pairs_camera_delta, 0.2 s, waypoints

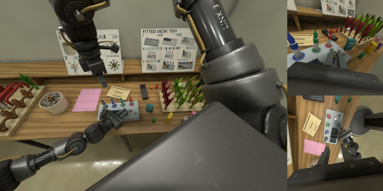R -177 -61 441, 0 62 79, 53 67 -53, 36. L -115 99 641, 58 -40 71, 79 48 -38, 12. Base. Head -32 52. Camera 658, 0 -62 -79

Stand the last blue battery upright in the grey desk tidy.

R: position x=-1 y=+1 z=+0 rotation rx=-0.2 ry=-0.2 rz=+0.1 | L: position x=-2 y=+6 z=+1 rotation rx=+2.5 ry=+1.6 rz=-1.2 grip=-12 | base forward=+0 left=+0 turn_left=+0.0
